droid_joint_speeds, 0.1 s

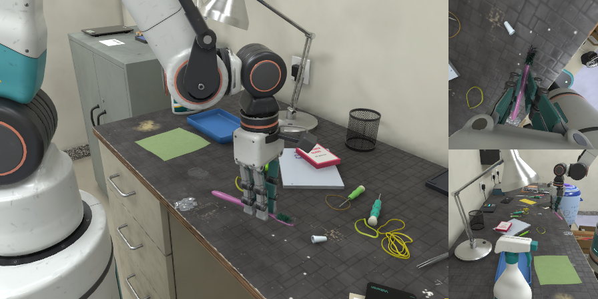R joints 24 14 152 0 88 50, 390 -157 77, 3 -2 -100, -96 -28 -2, 15. Torso joints 19. Camera -2 -609 494, 51 73 -45, 82 -57 -1

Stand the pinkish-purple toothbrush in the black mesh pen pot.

[-0.27, -0.25, -0.39, 0.00, -0.46, -0.23, 1.00, 0.000]
